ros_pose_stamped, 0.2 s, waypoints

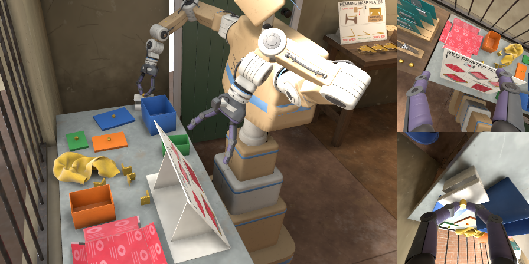R 391 -441 85, 35 32 -88, -65 76 2, 9, tips 0 -13 145, 0 13 146. L 397 396 405, 48 0 -88, 36 -91 20, 126, tips 0 75 146, 0 -74 147. Base. Camera 725 1117 1018, -31 -75 -59, -94 35 5
right_pose: {position: {x: 0.3914, y: -0.4412, z: 0.0851}, orientation: {x: -0.334, y: 0.910, z: 0.094, w: 0.226}}
right_gripper: {position: 0.0089}
right_thumb: {thumb_x: 0.0000, thumb_y: -0.0128, thumb_z: 0.1451}
right_index: {index_x: 0.0000, index_y: 0.0128, index_z: 0.1456}
left_pose: {position: {x: 0.3965, y: 0.3961, z: 0.4047}, orientation: {x: 0.947, y: 0.204, z: 0.241, w: 0.053}}
left_gripper: {position: 0.1261}
left_thumb: {thumb_x: 0.0000, thumb_y: 0.0745, thumb_z: 0.1460}
left_index: {index_x: 0.0000, index_y: -0.0740, index_z: 0.1466}
base: {forward: 0.0000, left: 0.0000, turn_left: 0.000}

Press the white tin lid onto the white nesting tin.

right_pose: {position: {x: 0.3906, y: -0.4429, z: 0.0706}, orientation: {x: -0.334, y: 0.907, z: 0.098, w: 0.240}}
right_gripper: {position: 0.0000}
right_thumb: {thumb_x: 0.0000, thumb_y: 0.0068, thumb_z: 0.1356}
right_index: {index_x: 0.0000, index_y: -0.0164, index_z: 0.1301}
left_pose: {position: {x: 0.3963, y: 0.3952, z: 0.4051}, orientation: {x: 0.947, y: 0.204, z: 0.241, w: 0.052}}
left_index: {index_x: 0.0000, index_y: -0.0741, index_z: 0.1465}
